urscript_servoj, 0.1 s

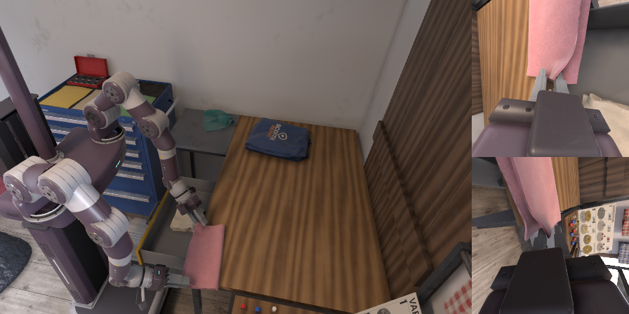R joints 13 70 60 63 -28 -79 -90, 472 -182 831, 88 26 -39, 40 0 92, 19. L joints -7 43 83 52 159 44 110, 461 82 833, 64 -33 -70, -74 0 -68, 19. Torso joints 841. Base. Camera 717 -688 1865, -12 76 -64, 98 18 3
servoj([0.2342, 1.2204, 1.0492, 1.1076, -0.4837, -1.3801, -1.5720]) # right
rq_move(204) # right
servoj([-0.1283, 0.7546, 1.4433, 0.9142, 2.7821, 0.7750, 1.9256]) # left
rq_move(204) # left
set_torso([0.841])
set_base([0.000, 0.000, 0.0000])

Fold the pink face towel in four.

servoj([0.2636, 1.2159, 1.0708, 1.1205, -0.5090, -1.4030, -1.5925]) # right
servoj([-0.1138, 0.7357, 1.4696, 0.9363, 2.7778, 0.8034, 1.9104]) # left
